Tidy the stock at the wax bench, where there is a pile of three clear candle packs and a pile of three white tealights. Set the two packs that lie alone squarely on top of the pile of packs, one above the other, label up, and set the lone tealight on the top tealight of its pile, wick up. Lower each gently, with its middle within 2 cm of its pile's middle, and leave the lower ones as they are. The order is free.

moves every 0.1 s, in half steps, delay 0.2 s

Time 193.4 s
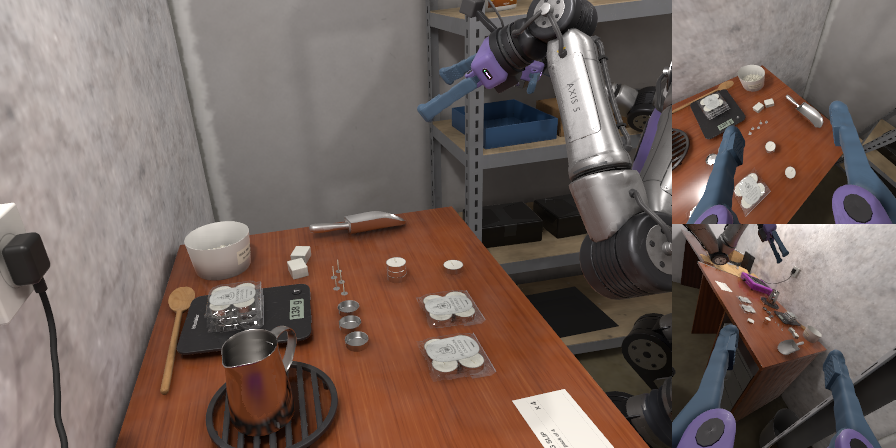C524 R598568586440507420422474557100e698601607 L534547469431550553544471585100e581583393

hold
L501512496498498498500
L500532488495494493500
L496552477490488488500
L494570468487486483500
L495582462485484481500
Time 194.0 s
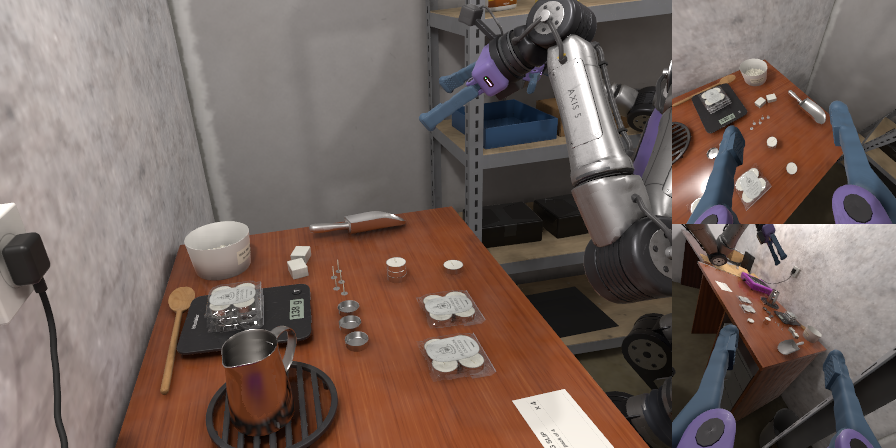C524 R598568586440507420422474557100e698601607 L534551467432554549540472587100e582585393

L498588459484480478500
L504590458482480478500
L510592457482480478500
L516592458484480478500e547498470
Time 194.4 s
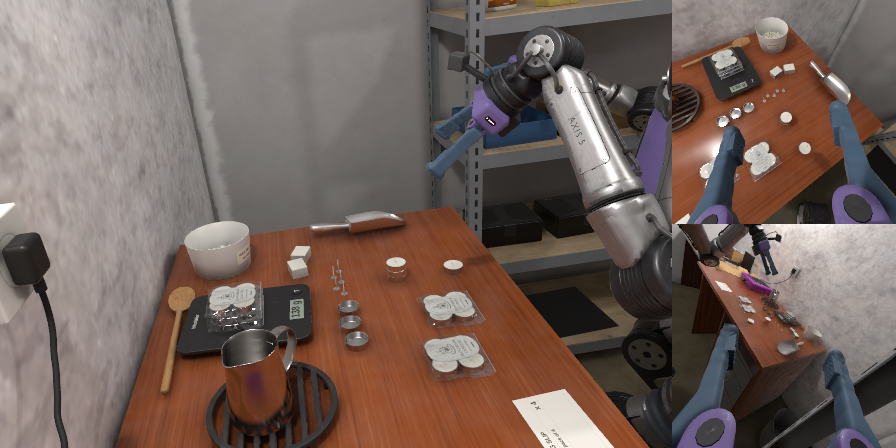C524 R598568586440507420422474557100e698601607 L533570459435569533524477594100e590590391

L520592461484480478500e545492470
L521592465482480478500
L518594469482480478500
L511586474485482481500
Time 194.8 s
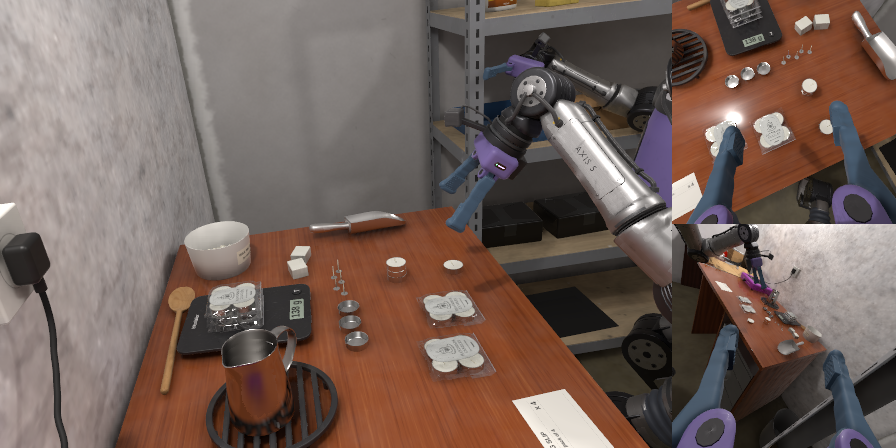C524 R598568586440507420422474557100e698601607 L537591450444582514506487599100e600592386

L504576480487484481500
L500562488491490486500
L497548493495496493500
L498532498498498498500
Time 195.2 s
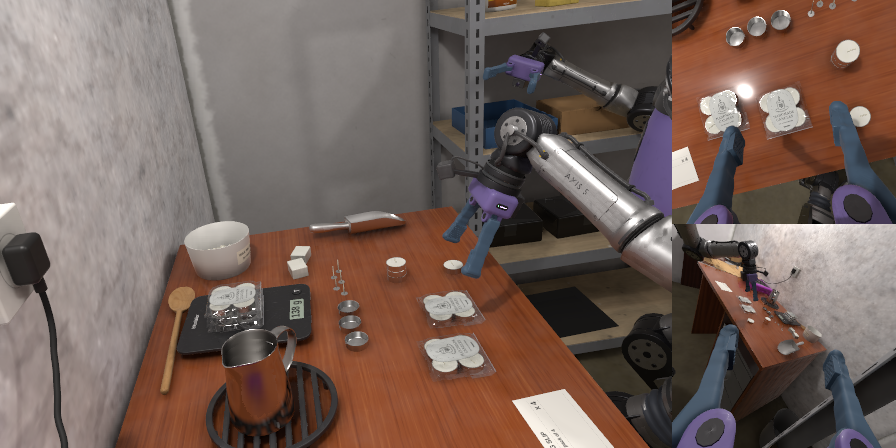C524 R598568586440507420422474557100e698601607 L539609444456590498492499600100e603591384

hold
hold
hold
L500504500
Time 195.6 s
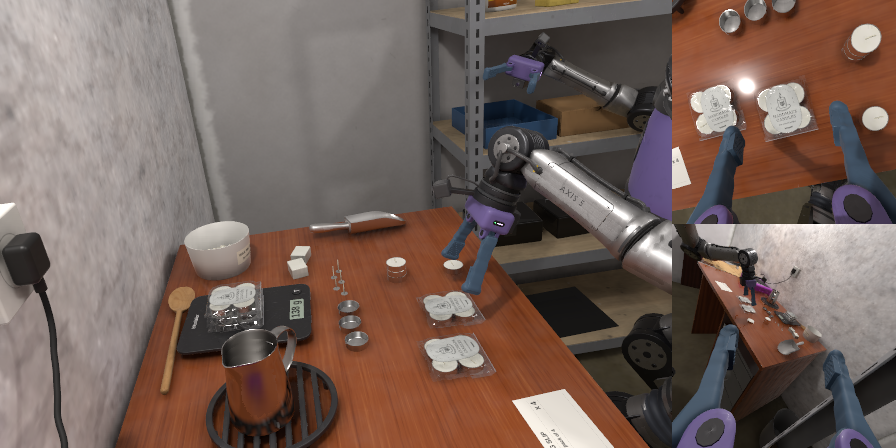C524 R598568586440507420422474557100e698601607 L538615444458591496491500600100e604591384

L498524500500498500500e511512504
L496546497500496500500
L494554497
L496550497500498502500
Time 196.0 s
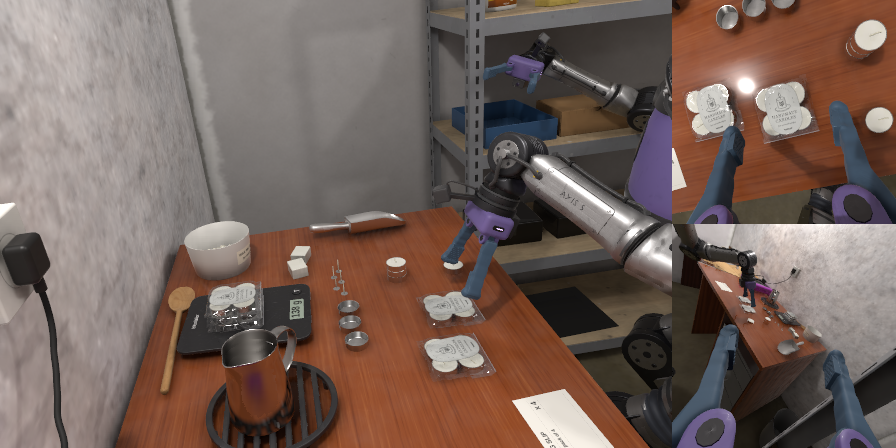C524 R598568586440507420422474557100e698601607 L538619444458591496490500600100e605592384

L496540499
L498528500
L500514500
L500504500
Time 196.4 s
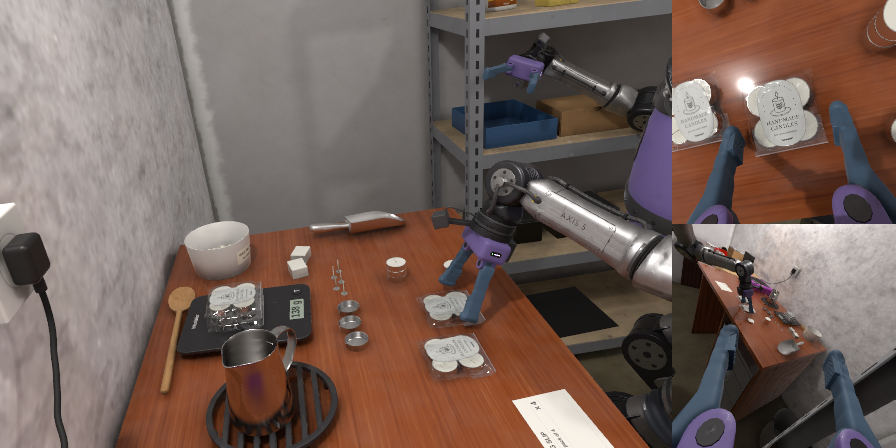C524 R598568586440507420422474557100e698601607 L537629443458590495489500599100e609594384

hold
L500500500500500500474
hold
hold
hold
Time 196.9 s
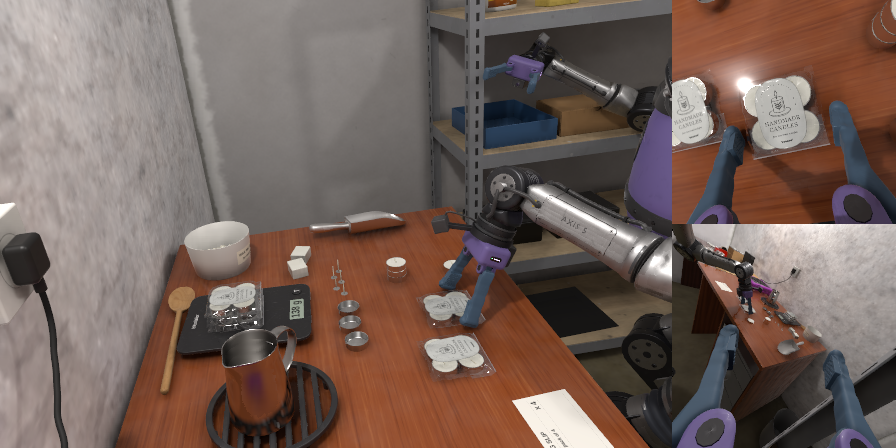C524 R598568586440507420422474557100e698601607 L537630443458590495489500599097e610594384

L500498500
L498486500
L498472500
L494460501e483498503
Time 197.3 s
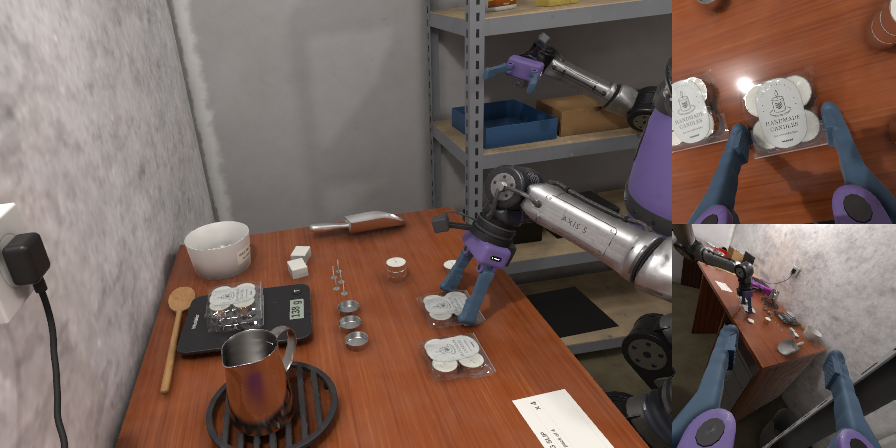C524 R598568586440507420422474557100e698601607 L537630443458590495489500599084e610594384

L490454500
L490466500
L494486501
hold
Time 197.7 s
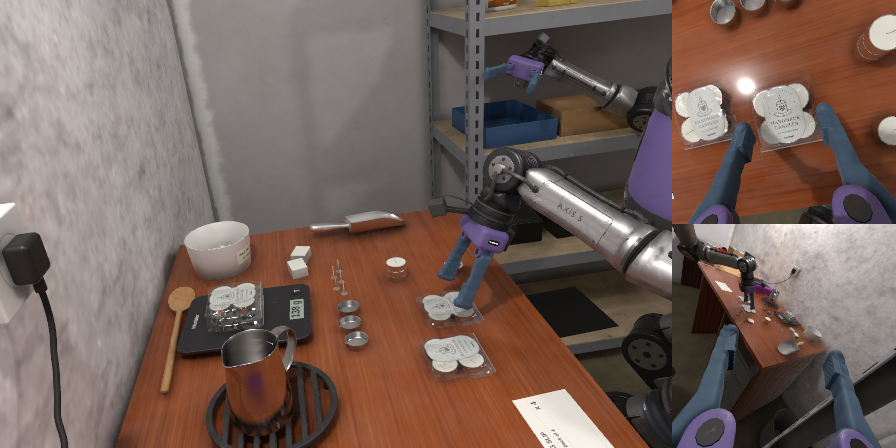C524 R598568586440507420422474557100e698601607 L536621443457590495489500599074e606593385

hold
L500500500500500500526
hold
hold
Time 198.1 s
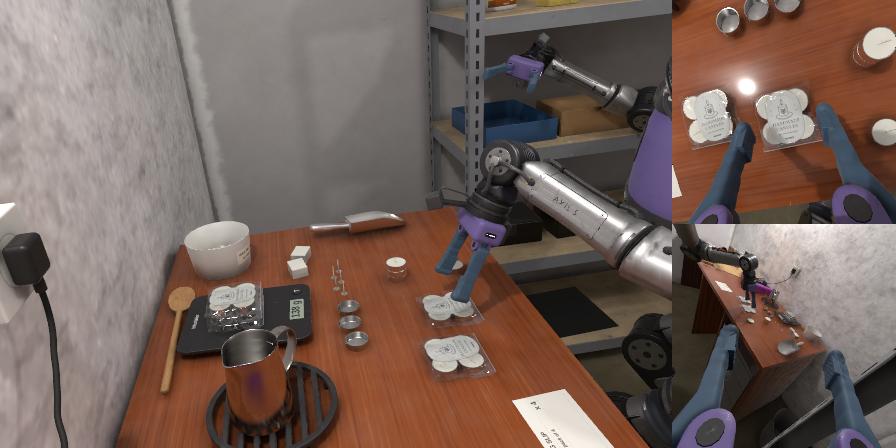C524 R598568586440507420422474557100e698601607 L535620443458590495489500599074e604593385

hold
L502506500
L508522500
L511534498
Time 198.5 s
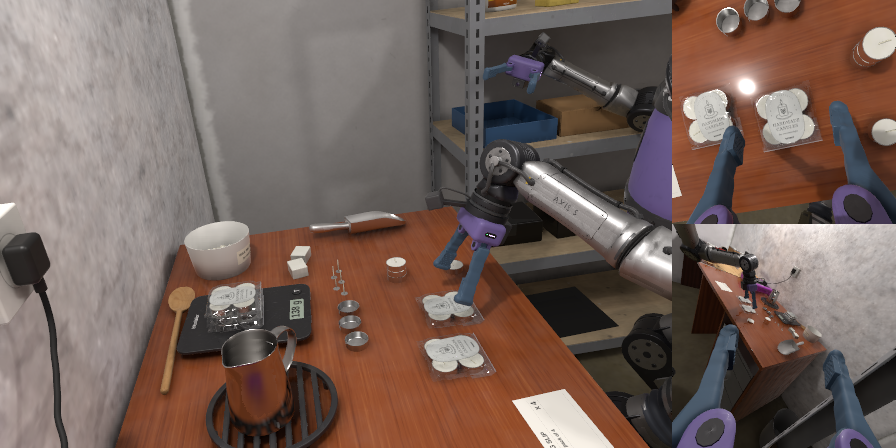C524 R598568586440507420422474557100e698601607 L535620443458590495489500599100e604593385

L506536499
L502534500
L500526500
L500518500
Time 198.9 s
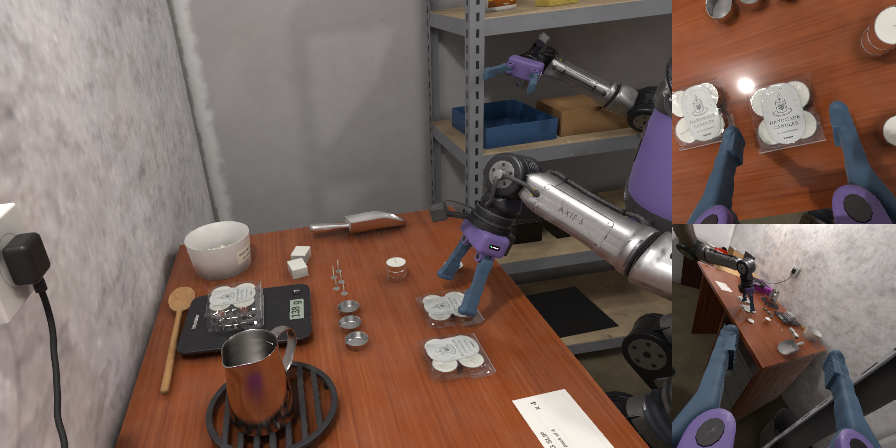C524 R598568586440507420422474557100e698601607 L537626443458590495489500599100e608594384

hold
hold
L498500500500500500474
hold
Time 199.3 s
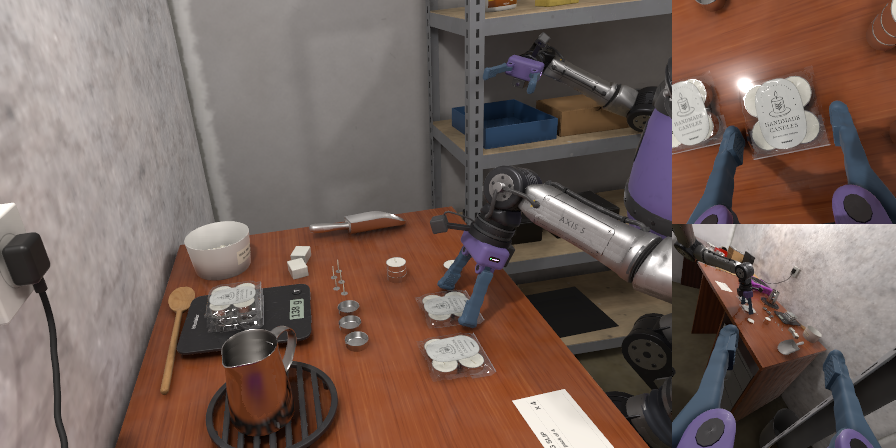C524 R598568586440507420422474557100e698601607 L537630443458590495489500599100e609594384

hold
hold
hold
hold
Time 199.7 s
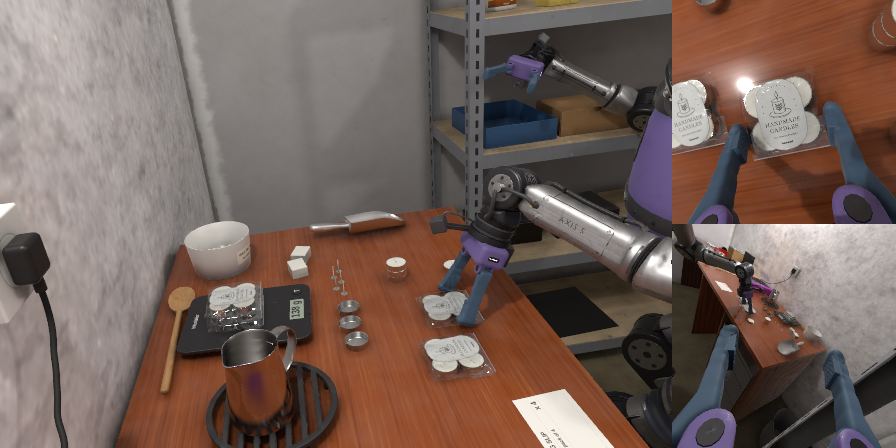C524 R598568586440507420422474557100e698601607 L536630443458590495489500599086e609594384

L500500500
L500488500
L500474500
L496462501e485498503
L490454500
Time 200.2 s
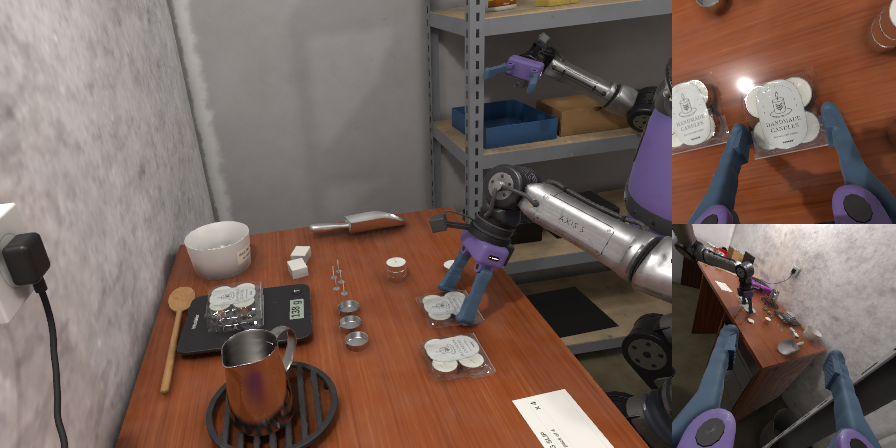C524 R598568586440507420422474557100e698601607 L536629443458590495489500599081e609594384

L490468500
hold
L500500500
L500500500500500500526
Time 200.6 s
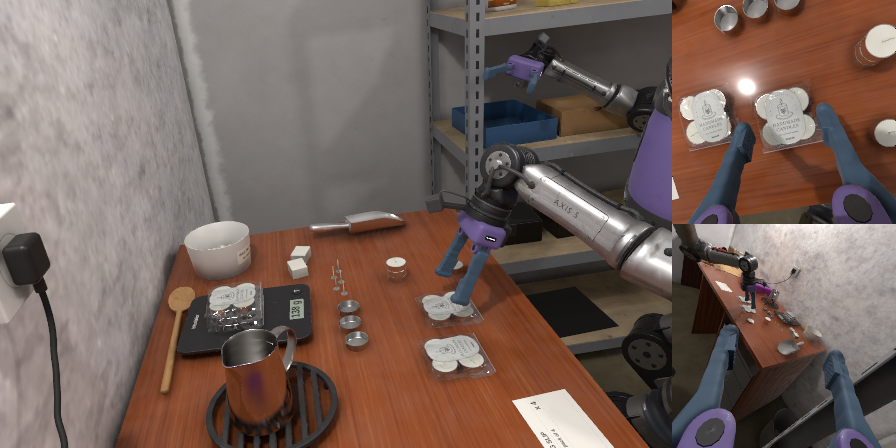C524 R598568586440507420422474557100e698601607 L535621443458590495489500599074e605593385

L502504500
L502508500
L504510501
L504510499
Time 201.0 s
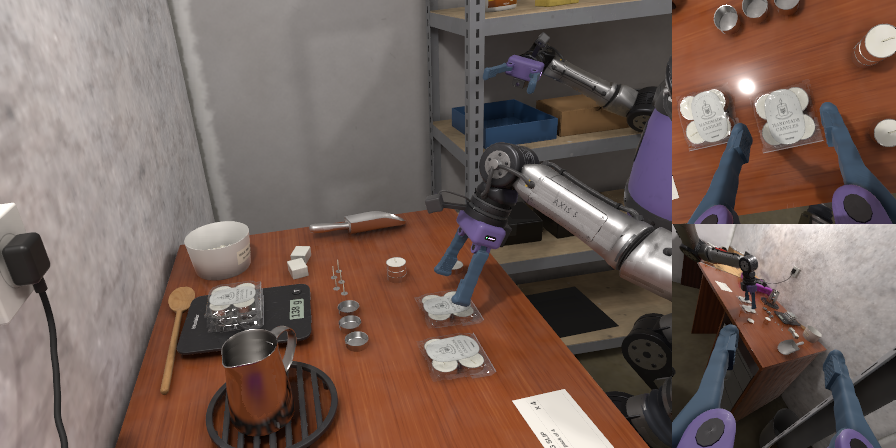C524 R598568586440507420422474557100e698601607 L535621443458590495489500599093e605593385

L504510499500498500500
L502510500
L502512500
L502512500
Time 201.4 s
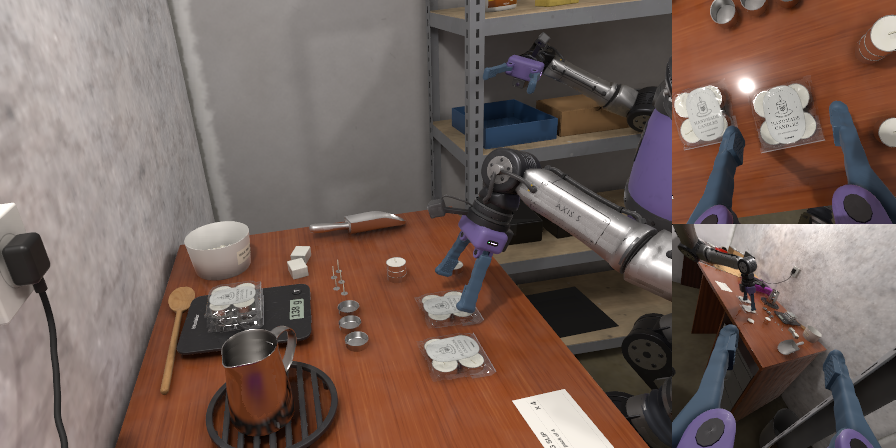C524 R598568586440507420422474557100e698601607 L536623443458590495488500599100e606593385

L502510500
L500510500
L500510500
L500510500
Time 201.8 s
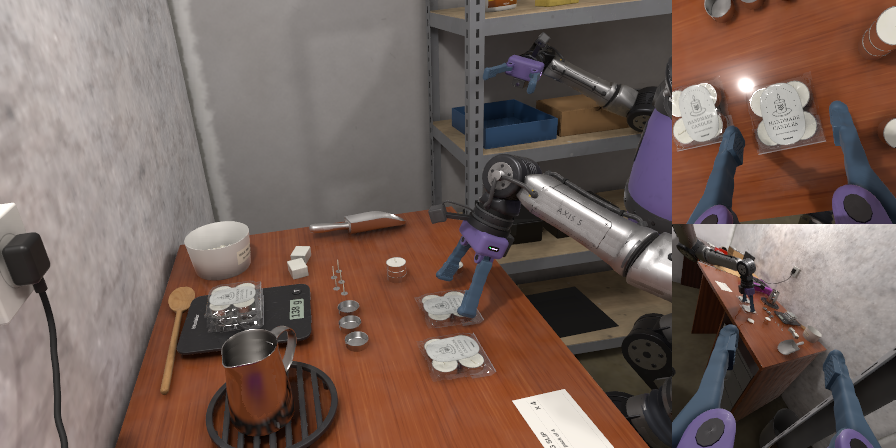C524 R598568586440507420422474557100e698601607 L536626444458590495488500599100e607594385

L500510500
L502510500
L502510500
L500510500
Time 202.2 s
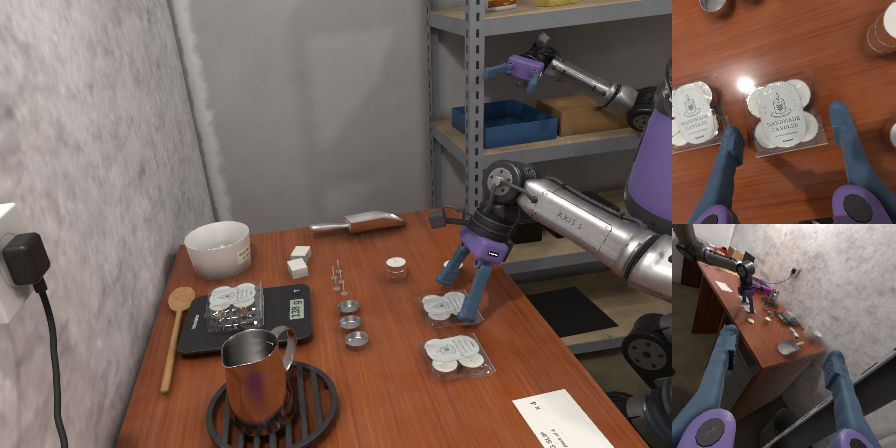C524 R598568586440507420422474557100e698601607 L536628443458590495488500599100e608594385

L500508500
L500506500
L500504500
L500504500
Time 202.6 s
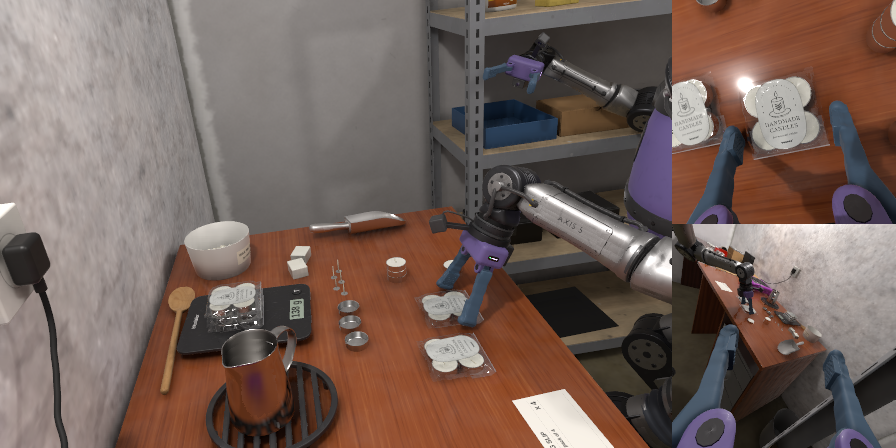C524 R598568586440507420422474557100e698601607 L536630444458590495488500599100e608594385

L500504500
L500504500
L500504500
hold
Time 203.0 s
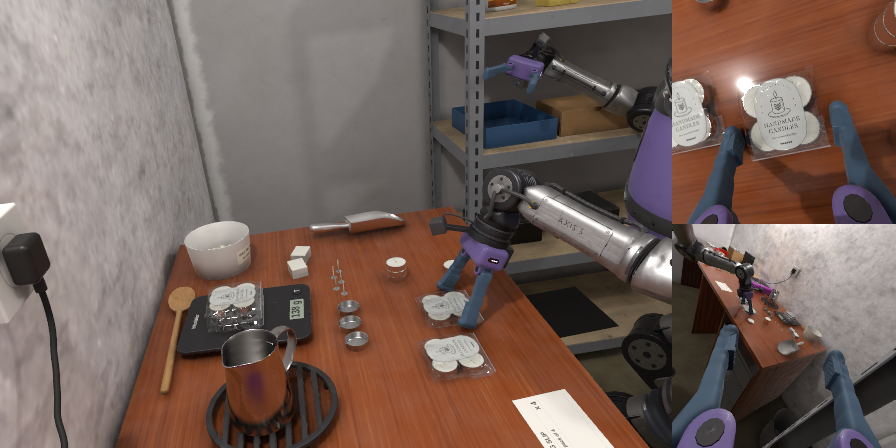C524 R598568586440507420422474557100e698601607 L536631444458590495488500599100e609595385

L500504498
L500506498
L500508498
L500500500
hold
